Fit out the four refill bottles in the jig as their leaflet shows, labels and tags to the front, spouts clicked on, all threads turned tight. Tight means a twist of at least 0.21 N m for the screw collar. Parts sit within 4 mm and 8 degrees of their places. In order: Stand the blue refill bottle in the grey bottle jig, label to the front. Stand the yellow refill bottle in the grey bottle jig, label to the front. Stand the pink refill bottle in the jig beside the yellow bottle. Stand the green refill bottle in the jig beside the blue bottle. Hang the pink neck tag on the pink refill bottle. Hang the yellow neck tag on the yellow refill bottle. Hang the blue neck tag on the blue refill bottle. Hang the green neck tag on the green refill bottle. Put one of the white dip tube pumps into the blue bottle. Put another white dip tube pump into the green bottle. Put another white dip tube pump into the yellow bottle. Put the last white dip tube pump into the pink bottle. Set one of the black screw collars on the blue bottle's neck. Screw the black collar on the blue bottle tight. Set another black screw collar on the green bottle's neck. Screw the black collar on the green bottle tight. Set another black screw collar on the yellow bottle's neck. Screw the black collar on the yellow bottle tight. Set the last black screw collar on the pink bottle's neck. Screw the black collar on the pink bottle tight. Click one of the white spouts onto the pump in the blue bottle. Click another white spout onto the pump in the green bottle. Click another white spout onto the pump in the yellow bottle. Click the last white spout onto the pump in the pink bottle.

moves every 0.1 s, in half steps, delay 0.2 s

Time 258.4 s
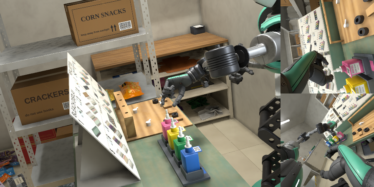C520 R595631614529501404404500471051t515514624i524580626m506580625r490540566l479539560e687648654 L503632570452553430585507448022t515479625i515427626m507457574r490460566l478461559e549580510

B515480510
B523469515
B531461520
B537454524
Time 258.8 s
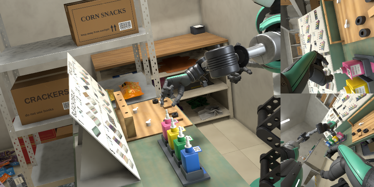C520 R593631620531501405405500469051t515514624i524580626m506580625r490540566l479539560e683647663 L501632574454553429586508450022t515479625i515427626m507457574r490459566l478461559e549580517

B541449526
B542447527
B542447527
B541449527
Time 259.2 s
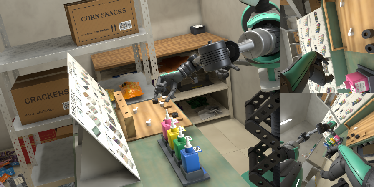C520 R584631639537501407407500463051t515514624i524580626m506580625r490540566l479539560e673647683 L495632587459553426589507455022t515479625i515427626m507457574r490459566l478461559e547580529

B537453524
B532460521
B525468516
B517478511
